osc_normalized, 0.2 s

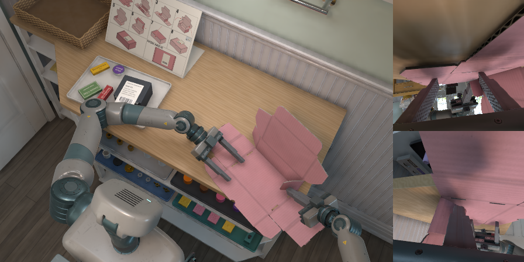R 562 -296 892, 34 75 -57, -92 40 -1, 0. L 537 -78 878, -4 -90 -42, 100 -5 0, 83. Base. Camera -110 -291 2224, 45 27 -85, 54 -84 2

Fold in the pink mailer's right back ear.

[0.137, 0.067, -0.016, -0.004, 0.003, -0.041, 1.00, 0.002, 0.001, -0.001, 0.000, 0.000, 0.000, -0.30, 0.000, 0.000, 0.000]
